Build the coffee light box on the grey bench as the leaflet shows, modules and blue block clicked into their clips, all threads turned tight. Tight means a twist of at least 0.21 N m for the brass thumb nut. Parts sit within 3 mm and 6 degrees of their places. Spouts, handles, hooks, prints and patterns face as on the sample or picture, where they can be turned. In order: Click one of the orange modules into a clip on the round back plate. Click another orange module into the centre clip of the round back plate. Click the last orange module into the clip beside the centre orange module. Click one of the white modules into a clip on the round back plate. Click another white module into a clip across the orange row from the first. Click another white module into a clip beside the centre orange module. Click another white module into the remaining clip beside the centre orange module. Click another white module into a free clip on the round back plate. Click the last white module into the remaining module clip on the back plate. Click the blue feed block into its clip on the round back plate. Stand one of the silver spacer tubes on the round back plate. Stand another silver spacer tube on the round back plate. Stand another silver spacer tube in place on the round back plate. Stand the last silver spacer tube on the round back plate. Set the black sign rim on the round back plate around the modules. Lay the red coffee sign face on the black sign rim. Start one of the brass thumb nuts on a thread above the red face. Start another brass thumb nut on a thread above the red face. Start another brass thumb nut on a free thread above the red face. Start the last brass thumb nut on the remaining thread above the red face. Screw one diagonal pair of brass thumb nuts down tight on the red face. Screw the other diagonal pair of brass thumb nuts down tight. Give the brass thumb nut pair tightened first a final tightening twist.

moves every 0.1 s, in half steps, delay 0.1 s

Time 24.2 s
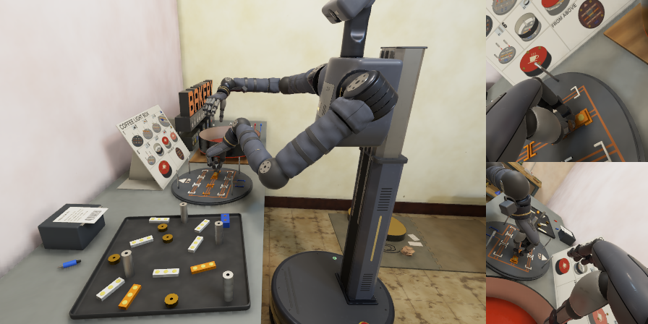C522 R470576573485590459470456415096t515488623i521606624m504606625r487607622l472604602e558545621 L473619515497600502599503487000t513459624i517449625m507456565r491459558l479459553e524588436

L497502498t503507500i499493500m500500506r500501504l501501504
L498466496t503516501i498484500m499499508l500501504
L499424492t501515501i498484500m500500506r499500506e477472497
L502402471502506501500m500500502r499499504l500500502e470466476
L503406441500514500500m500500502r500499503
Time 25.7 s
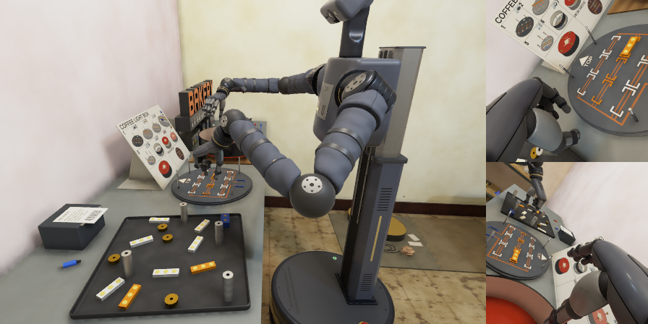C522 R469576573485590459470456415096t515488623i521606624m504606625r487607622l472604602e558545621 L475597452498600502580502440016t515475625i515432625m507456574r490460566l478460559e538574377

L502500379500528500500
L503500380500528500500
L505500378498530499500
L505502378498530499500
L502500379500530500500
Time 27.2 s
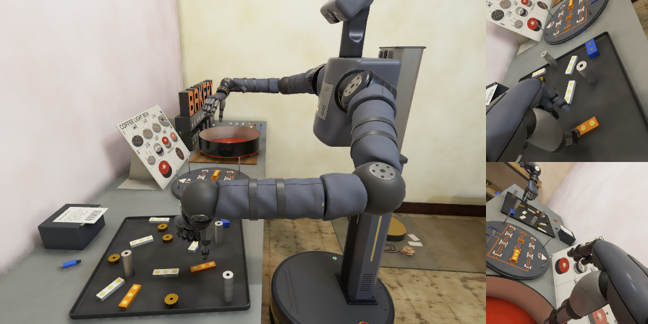C522 R469576573485590459470456415096t515488623i521606624m504606625r487607622l472604602e558545621 L478612382500600503535502406016t515475625i515432625m507456574r490460566l478460559e561559357

hold
L500504500
L501518498
L502532497
L501540498497500500500
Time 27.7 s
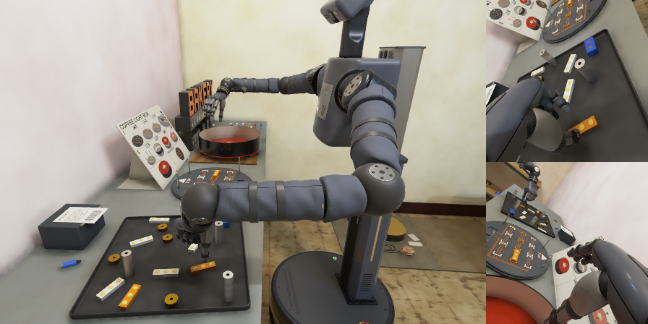C522 R469576573485590459470456415096t515488623i521606624m504606625r487607622l472604602e558545621 L478615381500600502535502406016t515475625i515432625m507456574r490460566l478460559e561560357

L500540497
L501532498
L502522501t500495500i499503500
L500514500t501494500i500504500
L500508500t500494500i500504500
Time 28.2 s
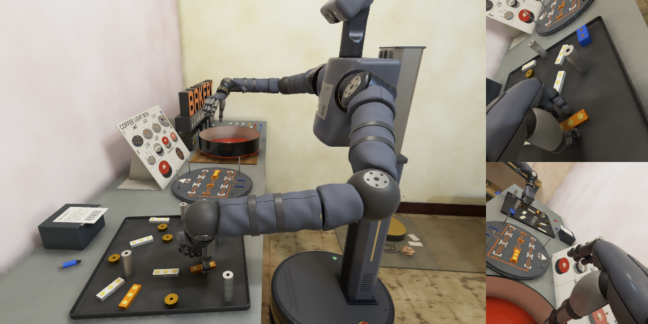C522 R469576573485590459470456415096t515488623i521606624m504606625r487607622l472604602e558545621 L478623381499600501535501406013t515472625i515433625m507456574r490460566l478460559e560564359

L500506500t500495500i501505500
Lt500494499i500504500
Lt500493499i500505500
Lt500496499i500505500
L500504503t500496499i501504499r500500499
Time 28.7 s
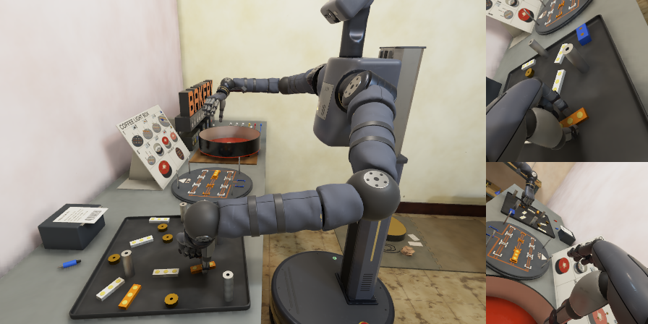C522 R469576573485590459470456415096t515488623i521606624m504606625r487607622l472604602e558545621 L478623381499600501535501406006t515468625i515438626m507456574r490460566l478460559e560564359

L502494501t500491497i501507497m500500497r500500497l501500498
L500476500t501486496i502510496
L498444499t501488496m500500497r500500497l501500497e503472487
L500418503i502511497m500500497r500500497e504462482
L501404521500496500500t501489497m500500497r500500497l501500498e505462484
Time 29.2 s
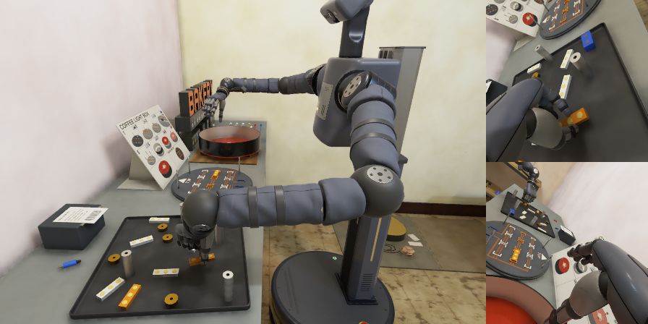C522 R469576573485590459470456415096t515488623i521606624m504606625r487607622l472604602e558545621 L478615381499600501535501406005t515467624i516439625m507456571r490460563l479460557e561561358

L498404542501488498500m500500497r500500497l500500498
L496432573501480498500
L494464600500474500500m500500497r500499497l500500498
L493486615500470500500
L493496617502468501500t502489497i501511496m500500497r500499498l500499498
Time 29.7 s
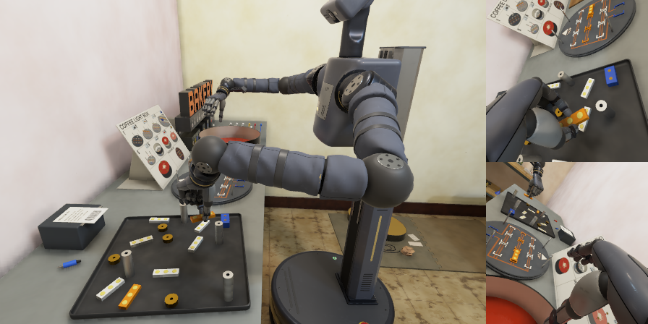C522 R469576573485590459470456415096t515488623i521606624m504606625r487607622l472604602e558545621 L476597400499600500550500414005t515467624i516439625m507456567r490460559l479460554e562555355

L493500617502468501500
L493500617503468500500m500500497r500499498l500499498
L493500617503466500500
L493500617500466500500
L493500617500468500500m500499499r499498499l500499500
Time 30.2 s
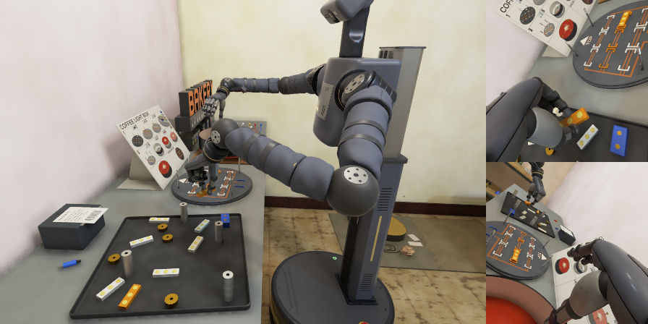C522 R469576573485590459470456415096t515488623i521606624m504606625r487607622l472604602e558545621 L475597432499600501574501433005t515468624i516440625m507456563r490459556l478459551e552563362

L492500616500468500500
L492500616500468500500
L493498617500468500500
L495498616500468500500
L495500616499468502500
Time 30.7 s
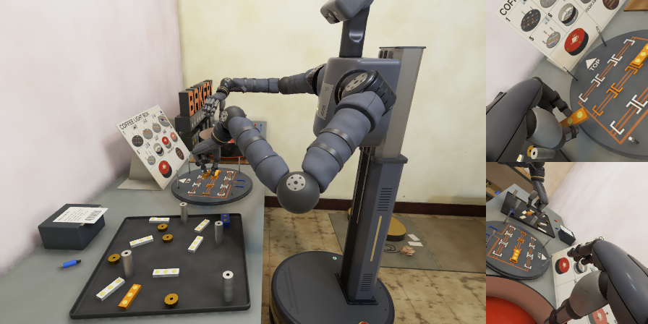C522 R469576573485590459470456415096t515488623i521606624m504606625r487607622l472604602e558545621 L472597465499600501591501458006t515468624i516440625m507455562r490457556l478458551e533576385

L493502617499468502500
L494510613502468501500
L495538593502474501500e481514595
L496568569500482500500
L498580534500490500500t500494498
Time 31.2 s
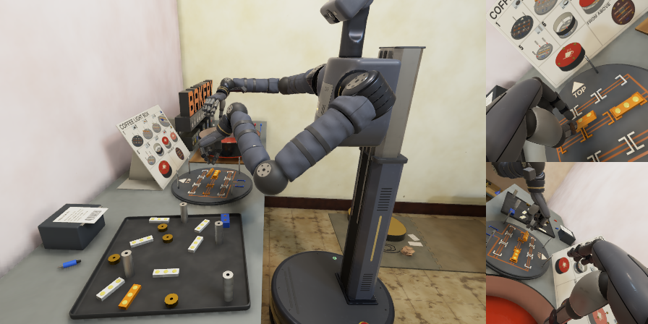C522 R469576574485590459470456415096t515488623i521606624m504606625r487607622l472604602e558545621 L471603494499600500599501485000t517460622i517447623m507455562r490457556l478458551e520582416

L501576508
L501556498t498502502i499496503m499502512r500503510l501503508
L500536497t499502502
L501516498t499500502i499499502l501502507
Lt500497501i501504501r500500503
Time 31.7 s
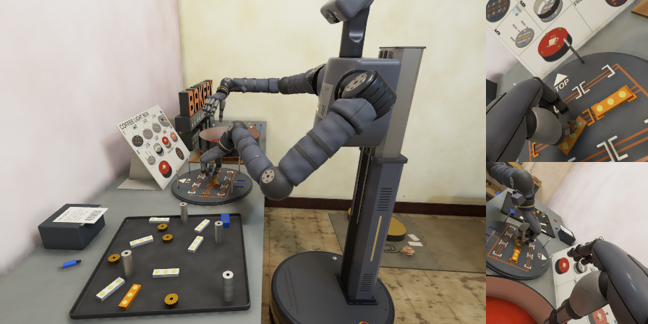C522 R469576573485590459470456415096t515488623i521606624m504606625r487607622l472604602e558545621 L470618497499600500599501487000t515460624i516444625m506457573r490460565l479461558e525588420

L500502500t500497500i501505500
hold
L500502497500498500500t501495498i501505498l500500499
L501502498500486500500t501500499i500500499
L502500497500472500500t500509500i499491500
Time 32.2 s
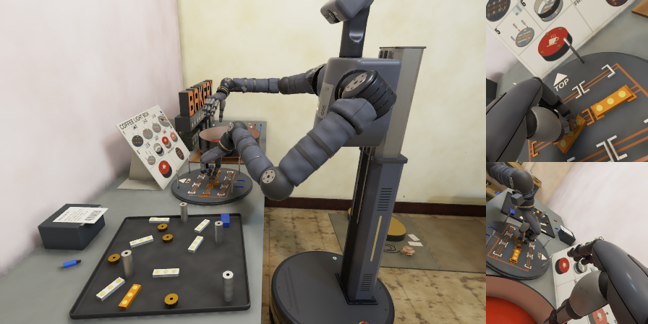C522 R469576573485590459470456415096t515488623i521606624m504606625r487607622l472604602e558545621 L471618497499600500599501490000t515459624i517447626m506457574r490460566l479461559e525588420

L507496495500456500500t500515500i498486500l501500500
L509494495499446502500t499516501i498487500e501506547
L508498496499450502500
L505502497500462500500t500503500
L504510498500480500500
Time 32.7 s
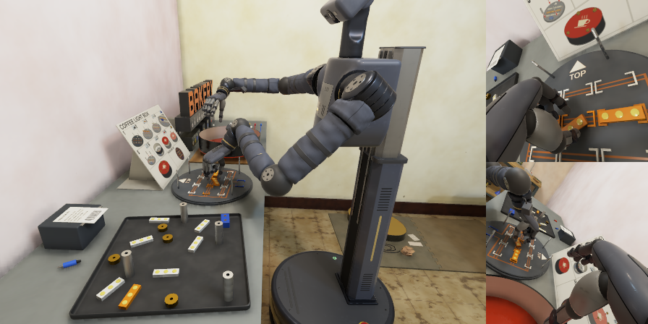C522 R469576574485590459470456415096t515488623i521606624m504606625r487607622l472604602e558545621 L472618496498600500595502531015t515475625i515433626m506457574r490460566l479461559e526590430

L500516500t500492500i500505500
L500514500t500494500
L500508500t500494500i500506500
Lt500501500i500506500
Li501506500
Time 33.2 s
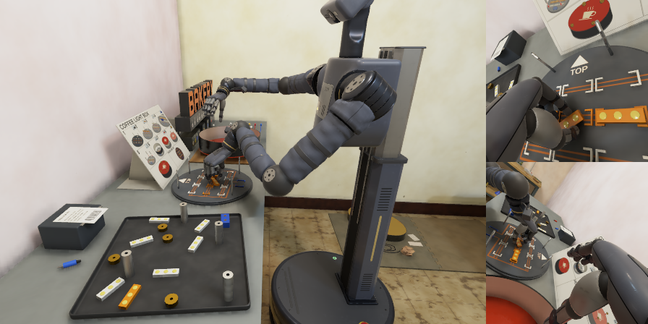C522 R469576574485590459470456415096t515488623i521606624m504606625r487607622l472604602e558545621 L473621496498600500593502536008t515470625i515438626m506457574r490460566l479461559e528592432

Lt501496499i501504499
Lt501489497i501506497m500500498r500500498l500499499
Lt501485496i501509496m500500497r500500497l500500497
L500494500i501510496
L500486500500502500500t501488497m500500497r500500497l501500497
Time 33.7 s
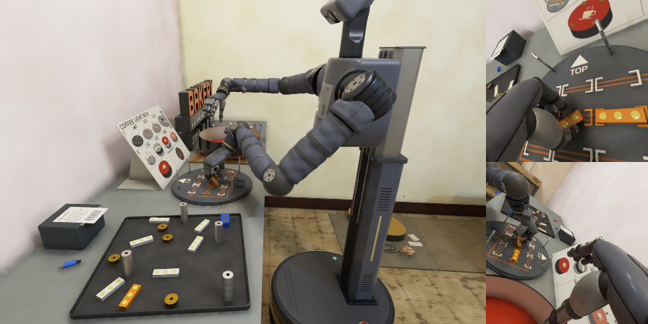C522 R469576574485590459470456415096t515488623i521606624m504606625r487607622l472604602e558545621 L473621496498600499593502536005t515468624i515439625m506456572r490460564l479461557e528592432

L498484503500518500500t501489497m500500497r500500497
L495490506500536500500m500500497l501499498
L493496509500550500500m500500497r500500497l500500498
L493500512500556500500e488484454
L495500509500544500500m500500497r500499497l500500498
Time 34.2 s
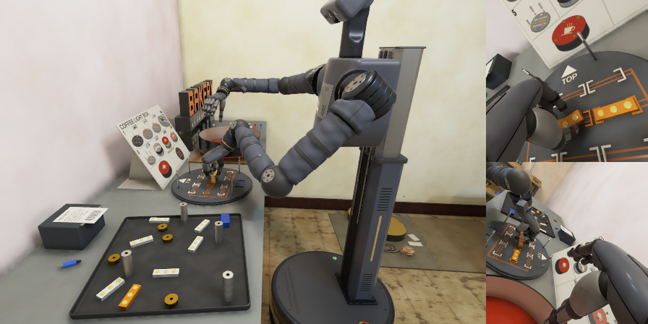C522 R469576573485590459470456415096t515488623i521606624m504606625r487607622l472604602e558545621 L471618498498600500600502507006t515468624i515439625m506456568r490460560l479460554e526590427

L496500505500530500500
Lm500500497r500499498l500499498
L500500500503504500500
L500500500
L500500500500500500500m500499498r500499499l500499499
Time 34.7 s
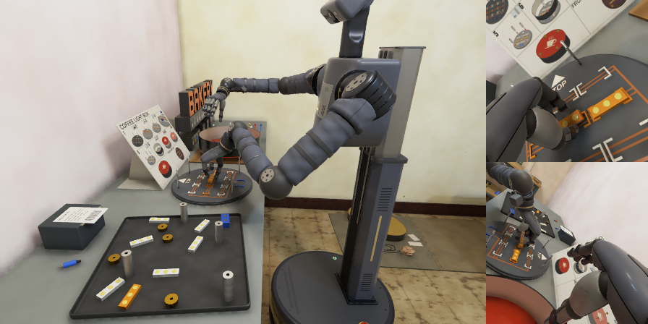C522 R469576574485590459470456415096t515488623i521606624m504606625r487607622l472604602e558545621 L471618499498600501599502487006t515468624i515439625m506456564r490459557l478460551e525588421

hold
L503502500500502500500
L506506499500506500500r499498499
L506508499
L503508500500502500500
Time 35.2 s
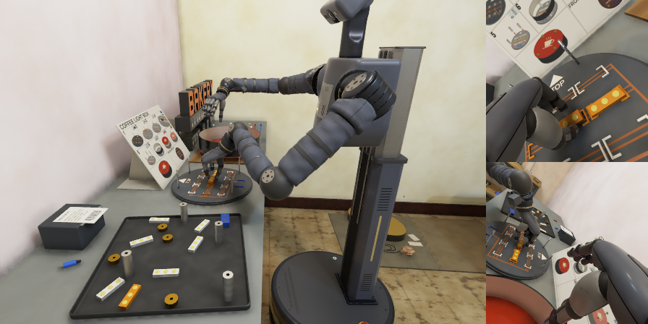C522 R469576574485590459470456415096t515488623i521606624m504606625r487607622l472604602e558545621 L471619499498600500599502485006t515468624i515439625m506455562r490457556l478459551e525588420

L502506501
L500506500
L500504500
L500504500t501492498i501508498
Lt500498499i500503499
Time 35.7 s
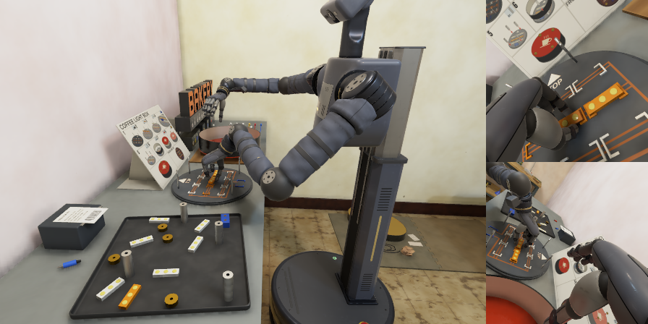C522 R469576574485590459470456415096t515488623i521606624m504606625r487607622l472604602e558545621 L471621499498600500599502484006t515468624i515439625m506455562r490457556l478459550e526589420

L501500498t500501500i500499500
Lt500503500i500498500
L500498500t500504500i500497500
L500492500
L500484500t500496500i500505500m500501512r501503510l501502509
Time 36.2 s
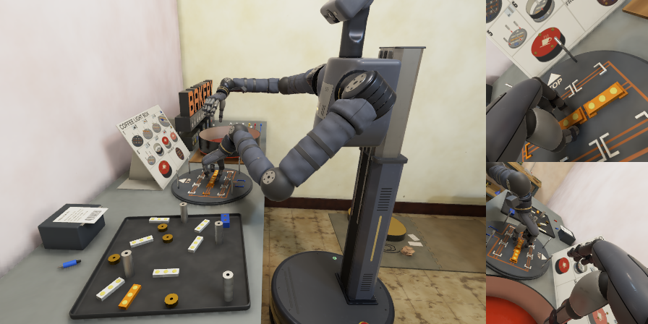C522 R469576573485590459470456415096t515488623i521606624m504606625r487607622l472604602e558545621 L472621499498600500599502484011t515471624i515436625m506455562r490457556l478459550e526589420

L500484500t500495500i500505500
L500488500i500506500r500502508
L500492500t501497501i501506500m500500503
Lt501497500i501505500
Lt500496500i501506500
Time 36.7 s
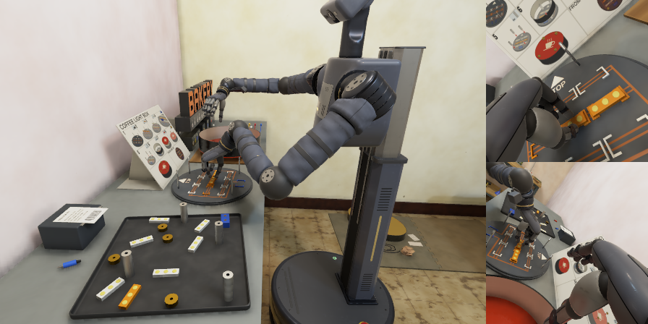C522 R469576573485590459470456415096t515488623i521606624m504606625r487607622l472604602e558545621 L472617499498600500599502484002t515466624i516443626m506456574r490460566l479461559e525588420

Lt500495500i501506500
hold
L498504493500496500500t500496500i500503499
L497510488500492500500t500495500
L497516490t500495498i500503499m500500499
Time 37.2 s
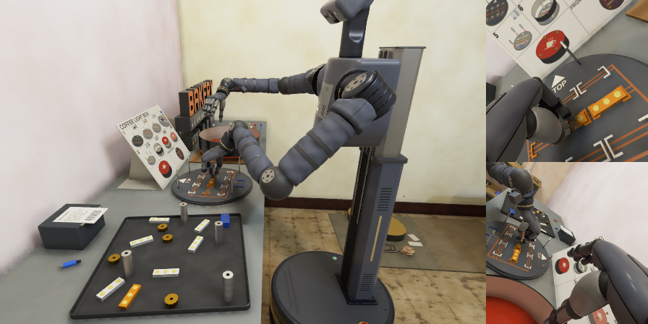C522 R469576574485590459470456415096t515488623i521606624m504606625r487607622l472604602e558545621 L471618498498600500599502486000t515462625i517450625m506457574r490460566l479461559e525588420

L498520496t500496499i500501500m500500498r500500499l500500499
L500526497m500500499
L501534496t501489497i501506498m500500499r500500498
L501534496t501485495i502510496m500500497r500500497l501500497
Lt501488496i501507497
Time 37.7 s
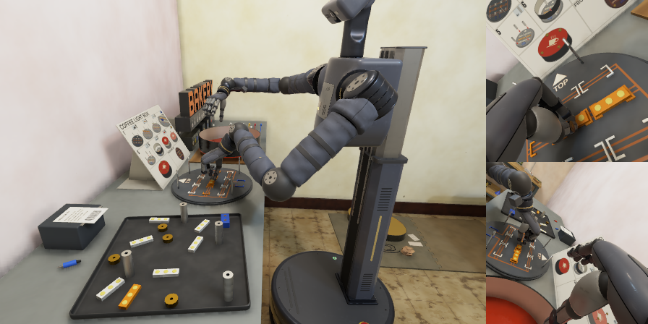C522 R470576573485590459470456415096t515488623i521606624m504606625r487607622l472604602e558545621 L471619497496600502599504488000t515462625i517451625m506457573r490460564l478461558e526589420

Lt501485495i502513494m500500497r500500497
Lm500500497r500500497l500500498
L502530497i502513495
L502520497t501491497i501505498m500501500r500499500
L502504497t500503499i499491501m500500504r500500502l500500502
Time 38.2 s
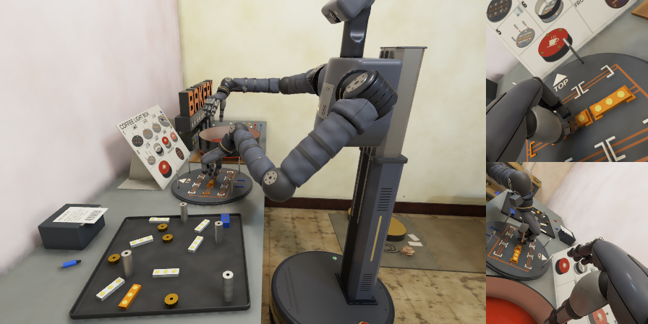C522 R470576573485590459470456415096t515488623i521606624m504606625r487607622l472604602e558545621 L471619497497600501599503488000t515462625i517451625m506456568r490460560l479461555e526589420

L500468497t500512500i498479502m500500506r500499505l501501503e484482500
L499428494t500513500i498481501e473470502
L496404476l500500502e472466490
L492406453r500500502e477466471
L484436421l500500501e493472441
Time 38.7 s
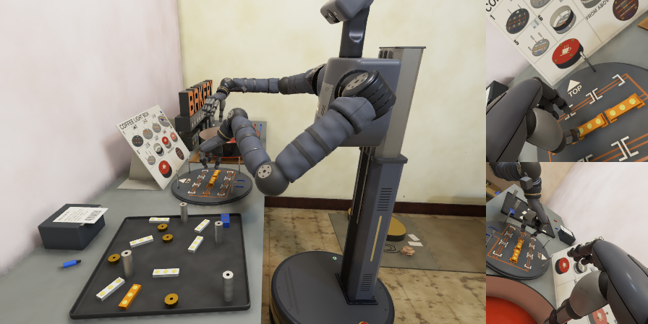C522 R469576574485590459470456415096t515488623i521606624m504606625r487607622l472604602e558545621 L470603494498600500599502488014t515474625i515433626m506457574r490459565l479461558e522584419

L477470394498502499500l500500501
L475490383
L475498383500502500500
L476500386
L476500386500502500500
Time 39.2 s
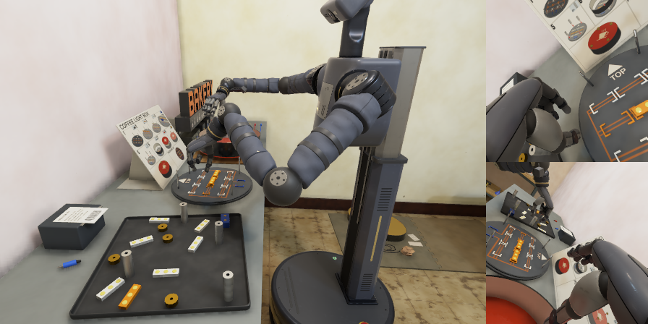C522 R469576573485590459470456415096t515488623i521606624m504606625r487607622l472604602e558545621 L464597464498600500599502486016t515475625i515432626m506457574r490459566l478461559e526579398

L474502385
L474500385500502500500e543470424
L475500383
L475500383500502500500
L476500386
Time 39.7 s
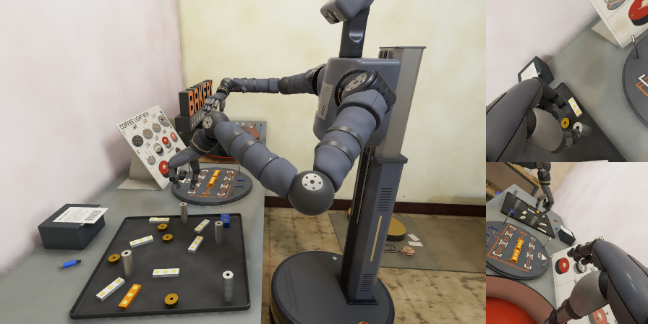C522 R469576573485590459470456415096t515488623i521606624m504606625r487607622l472604602e558545621 L457597432499600500599501484016t515475625i515432626m506457574r490459566l478461559e537572376

L476500386
L474502385500502500500
L474500385
L476500386
L476500386499502502500
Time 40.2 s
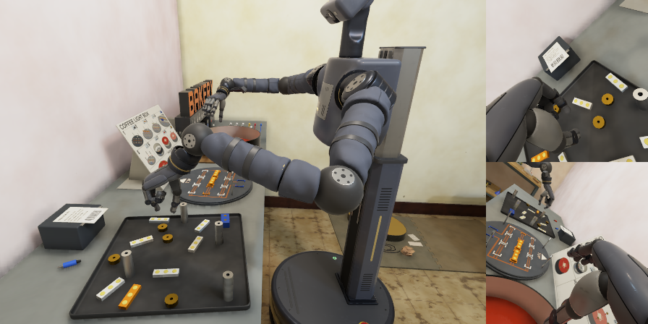C522 R469576573485590459470456415096t515488623i521606624m504606625r487607622l472604602e558545621 L450597400499600500599501483016t515475625i515432626m506457574r490459566l478461559e547565365

L474500385
L474500385
L477510387500502500500
L478524396
L484550426
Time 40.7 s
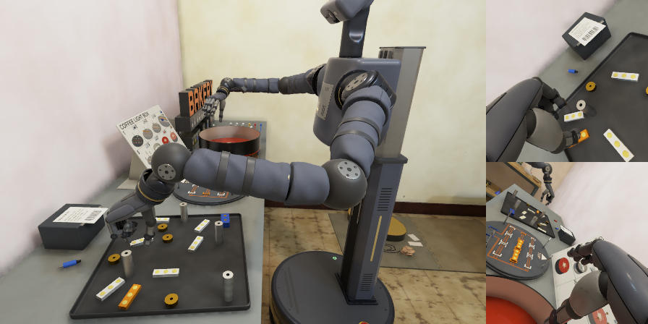C522 R469576573485590459470456415096t515488623i521606624m504606625r487607622l472604602e558545621 L444598368499600500598502481016t515475625i515432626m506457574r490459566l478461559e547560363

L490568458
L497562482
L501538496
L503516500
hold
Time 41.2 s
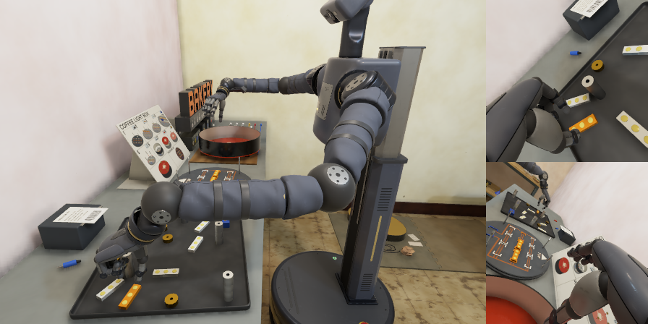C522 R469576573485590459470456415096t515488623i521606624m504606625r487607622l472604602e558545621 L442612359499600500598501481016t515475625i515432626m506457574r490459566l478461559e544564367

L499500502
hold
L500504500
L498518499
L496532499
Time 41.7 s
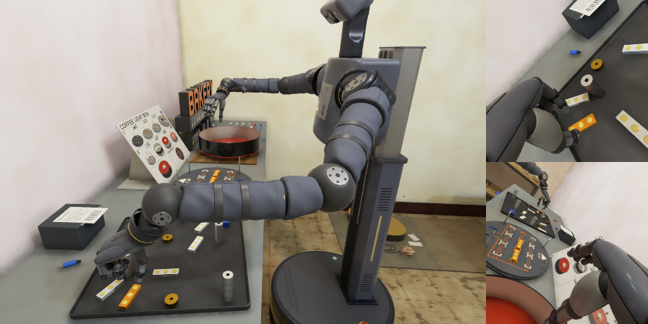C522 R469576573485590459470456415096t515488623i521606624m504606625r487607622l472604602e558545621 L442613359498600500598502481016t515475625i515432626m506457574r490459566l478461559e544564367

L494540498
L495538496502502501500
L498532499
L500524500t500495500i500506500
L500514500t500494500
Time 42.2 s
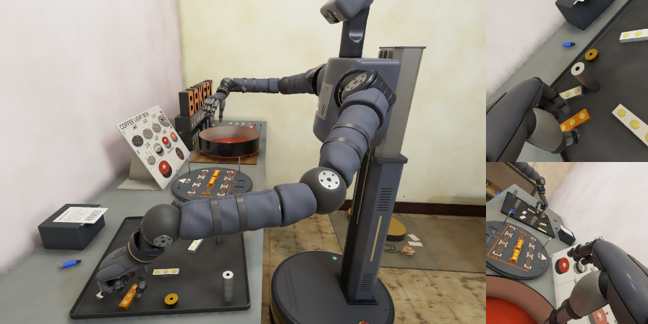C522 R469576573485590459470456415096t515488623i521606624m504606625r487607622l472604602e558545621 L441623359498600501598502480015t515475625i515432626m506457574r490459566l478461559e541568371

L500508500t500494500i500507500
Lt500494500i501507500
Lt500494500i501507500
Lt500497499i501504499
Lt500492497i501507497m500500499r500500499l501500499
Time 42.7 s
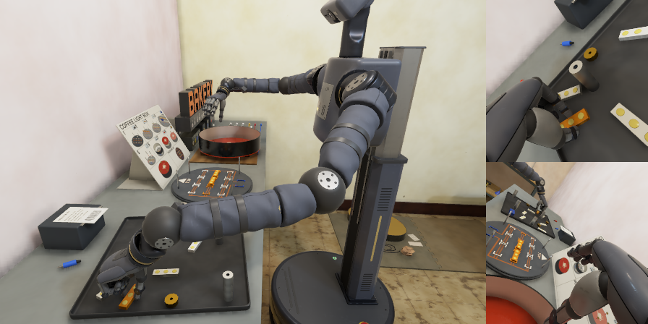C522 R470576574485590459470456415096t515488623i521606624m504606625r487607622l472604602e558545621 L441623359498600501598502480007t515470625i516441627m506457574r490459566l478461559e541568371

L500506500t501488496i502511496m500500497r500500497l501500497
L500494500t501486496i502512496
L500474500m500500497r500500497l501500497e506484487
L500440500m500500497r500500497l501499498
L502412504m500500497r500500497l501499498
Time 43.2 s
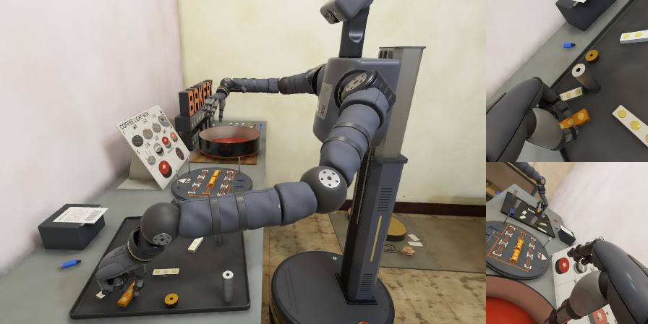C522 R469576573485590459470456415096t515488623i521606624m504606625r487607622l472604602e558545621 L441620359498600501598502480005t515469624i516441626m506456571r490460563l479461556e541567370

L507402523m500500497r500500497l500500498
L511404547500498500500
L519436579t502487497m500500497r500500497l500500498
L526470605
L529490618501498498500m500500497l500499499
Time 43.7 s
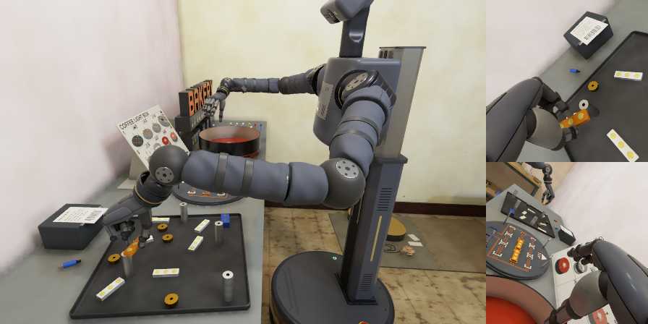C522 R469576573485590459470456415096t515488623i521606624m504606625r487607622l472604602e558545621 L444598373498600500598502481005t515469625i516441626m507456566r490460558l479460553e546560364

L528496619r499499498l500499499
L527500621
L528502619500498500500m500499498r500499499l500499499
L527500616
L528500619501498498500r500498499l500499500
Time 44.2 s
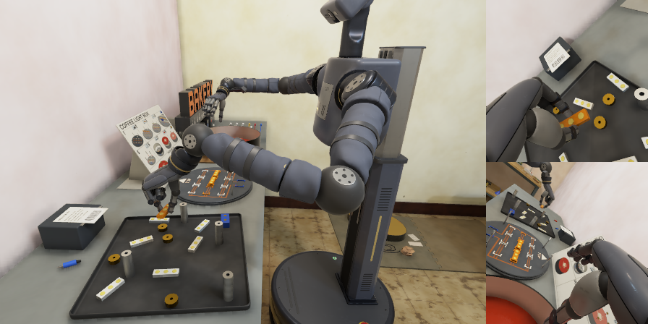C522 R469576573485590459470456415096t515488623i521606624m504606625r487607622l472604602e558545621 L452597406498600500599502483006t515469625i516441626m507456563r490459557l478459551e547564365

L528500619e467524535
L526500618e462524541
L526500618500498500500e459528552
L529500618e455528559
L529498618500498500500
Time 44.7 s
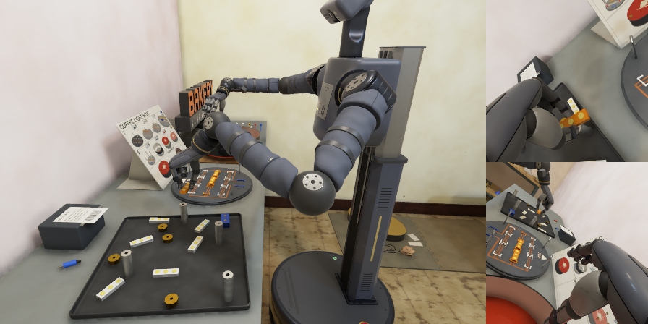C522 R469576573485590459470456415096t515488623i521606624m504606625r487607622l472604602e558545621 L459597439498600500599502485006t515469625i516441626m507455562r490457556l478458551e538572376

L528500619
L528502619501498498500
L527508614
L522536597
L519564576
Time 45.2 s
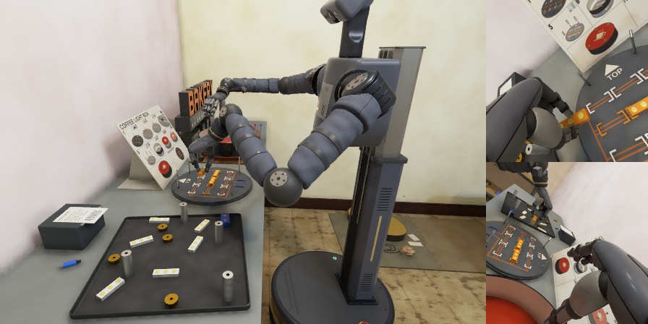C522 R469576574485590459470456415096t515488623i521606624m504606625r487607622l472604602e558545621 L467599471498600501599502486006t515469625i516441626m507455562r490457556l478458551e526579397

L510580542500498500500
L504578511t503488496e522524502
L501560498
L500538497
L500516500
